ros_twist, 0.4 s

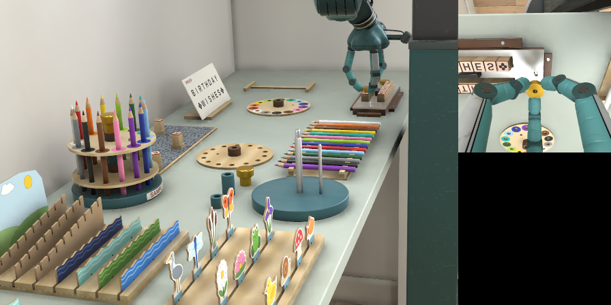R 53 -190 70, 1 0 -100, 55 84 1, 20, tips 0 -17 152, 16 9 152, -17 10 152. Base. Camera -179 1640 515, 30 -90 -31, -95 -29 -6

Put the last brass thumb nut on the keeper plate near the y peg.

twist: {linear: {x: -0.007, y: 0.004, z: 0.000}, angular: {x: -0.01, y: 0.01, z: -0.02}}
gripper: {position: 0.006}
thumb: {thumb_x: 0.000, thumb_y: 0.000, thumb_z: 0.000}
index: {index_x: 0.000, index_y: 0.000, index_z: 0.000}
middle: {middle_x: 0.000, middle_y: 0.000, middle_z: 0.000}
cmd_vel: {linear: {x: 0.000, y: 0.000}, angular: {z: 0.000}}
